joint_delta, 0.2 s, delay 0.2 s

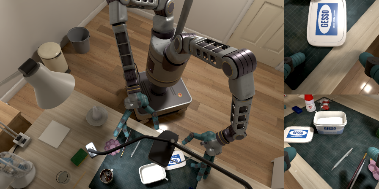R joints -29 66 23 103 143 17 -106, 450 595 906, 4 86 -51, 100 -5 0, 165, tips 0 -98 232, 37 164 207, 0 96 235, -37 161 210. L joints 82 31 -19 106 67 54 -66, 166 805 770, 60 -1 -80, -7 -100 -4, 126, tips 0 79 232, 37 -164 206, 0 -75 235, -37 -164 207. Torso joints 18. Camera 659 937 2017, -23 -45 -86, -94 32 8

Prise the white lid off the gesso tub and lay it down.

R500500500500500500500499t500500500i500500500m500500500r500505495 L519495494491488532499501t500499500i500500500m500500500r500500500
